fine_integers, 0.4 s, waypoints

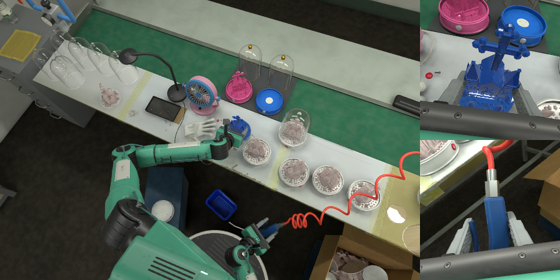R 372 -54 723, 84 -16 -52, -29 -94 -17, 53. L 625 304 799, 77 18 -61, 23 -97 0, 69. Base. Camera 204 -63 2012, 23 32 -92, 63 -77 -11
37204,-5439,72322,-26784,5360,-15408,5260,62493,30388,79861,-27211,-3142,-13311,6949,0,0,0

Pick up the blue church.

37187,-5427,72361,-26783,5356,-15418,5165,62325,30322,81028,-27212,-3139,-13317,6468,1,0,-1
